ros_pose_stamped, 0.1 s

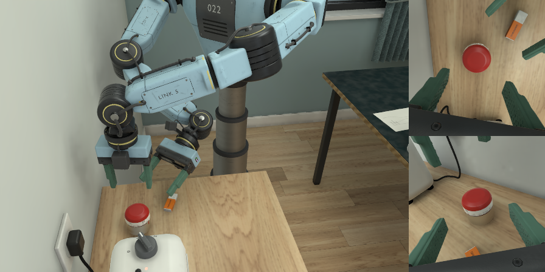R 484 92 88, 92 3 -38, 4 -100 0, 85. L 568 96 157, 0 0 -100, -57 82 1, 74. Camera 933 608 713, -64 -51 -58, -61 79 -2
right_pose: {position: {x: 0.4845, y: 0.0917, z: 0.0878}, orientation: {x: -0.830, y: -0.015, z: -0.557, w: 0.010}}
right_gripper: {position: 0.0850}
left_pose: {position: {x: 0.5677, y: 0.0962, z: 0.1569}, orientation: {x: 0.300, y: -0.954, z: -0.003, w: 0.002}}
left_gripper: {position: 0.0738}

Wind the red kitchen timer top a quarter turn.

finished: true
